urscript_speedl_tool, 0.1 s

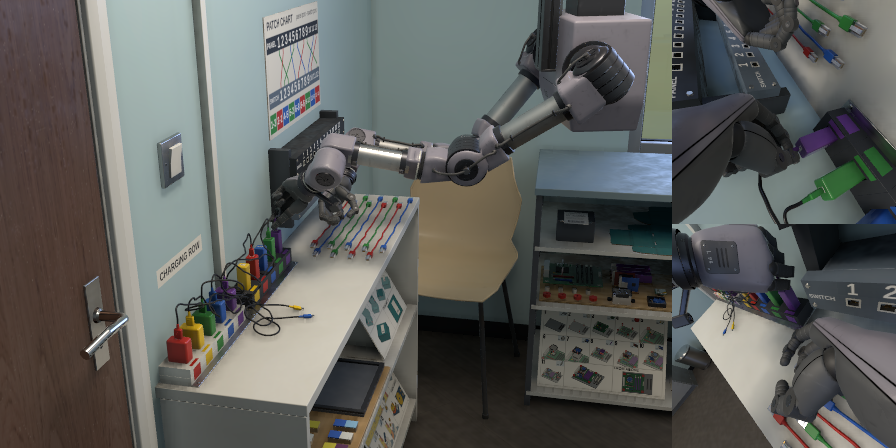R 4 694 1957, 40 50 -76, -90 35 -25, 9, tips 15 29 109, 22 63 110, 5 44 74, -11 40 66, -27 37 60. L -167 669 1887, -75 65 -9, -2 -16 -99, 0, tips 21 -38 125, 21 -52 119, 5 -47 118, -11 -32 67, -26 -32 61. Base. Camera 785, -1 34 94, 100 3 0

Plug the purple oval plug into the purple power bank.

speedl(in_tool([0.000, 0.000, 0.000, 0.00, 0.00, 0.00]), a=5) # right
rq_move(230) # right
set_thumb([0.000, 0.000, 0.000]) # right
set_index([0.000, 0.000, 0.000]) # right
set_middle([0.000, 0.000, 0.000]) # right
set_ring([0.000, 0.000, 0.000]) # right
set_little([0.000, 0.000, 0.000]) # right
speedl(in_tool([0.000, 0.000, 0.000, 0.00, 0.00, 0.00]), a=5) # left
rq_move(255) # left
set_thumb([0.000, 0.000, 0.000]) # left
set_index([0.000, 0.000, 0.000]) # left
set_middle([0.000, 0.000, 0.000]) # left
set_ring([0.000, 0.000, 0.000]) # left
set_little([0.000, 0.000, 0.000]) # left
set_base([0.000, 0.000, 0.00])
